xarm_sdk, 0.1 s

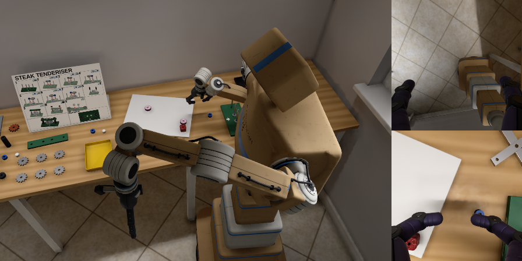R 223 -501 102, 4 -26 -97, -98 -17 0, 37, tips 0 -27 130, 0 27 131. L 482 256 438, 0 0 -100, 0 -100 0, 126, tips 0 75 146, 0 -74 147. Base. Camera 347 701 1336, -6 -63 -77, -100 8 1
right.set_servo_cartesian([223.0, -501.1, 101.8, 179.7, -15.2, -79.9])
right.set_gripper_position(253)
right.move_thumb(0.0, -27.1, 129.6)
right.move_index(0.0, 27.0, 130.7)
left.set_servo_cartesian([482.4, 256.1, 437.5, -179.9, 0.2, -0.1])
left.set_gripper_position(850)
left.move_thumb(0.0, 74.5, 146.0)
left.move_index(0.0, -74.1, 146.5)
base.move(0.0, 0.0, 0.0)

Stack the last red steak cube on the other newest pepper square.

right.set_servo_cartesian([260.1, -460.6, 98.1, 180.2, -13.8, -83.0])
right.move_thumb(0.0, -27.6, 130.2)
right.move_index(0.0, 27.0, 130.6)
left.set_servo_cartesian([482.2, 256.3, 437.6, -180.0, 0.2, 0.0])
